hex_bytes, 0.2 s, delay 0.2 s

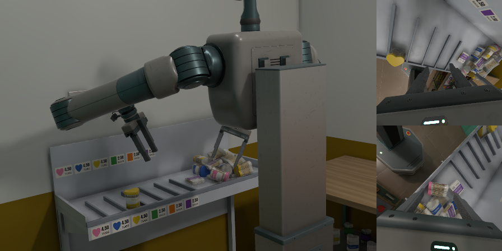R 134 526 1901, -41 89 -17, -88 -35 32, 96. L -180 443 1754, 38 92 11, 33 -25 91, 67. Base. Camera 630, -1 19 98, 100 5 0

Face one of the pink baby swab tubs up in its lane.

7FF80389A8058068033F98008008008008008007AA800800800
